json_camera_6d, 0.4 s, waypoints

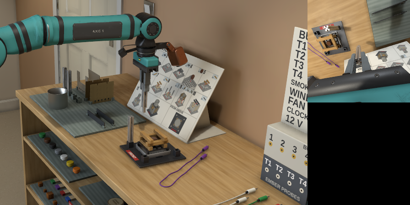R -33 -56 1796, -4 93 37, -47 -35 81, 16. Base. Camera 795, 4 -93 -36
{"arm": {"position": [-0.033, -0.056, 1.796], "rotation": [-0.884, 0.145, -0.445, -0.467, -0.348, 0.813], "gripper": 0.016}, "base": [0.000, 0.000, 0.000]}

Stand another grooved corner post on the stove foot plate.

{"arm": {"position": [0.026, 0.002, 1.751], "rotation": [-0.891, 0.139, -0.433, -0.453, -0.339, 0.824], "gripper": 0.007}, "base": [0.000, 0.000, 0.000]}
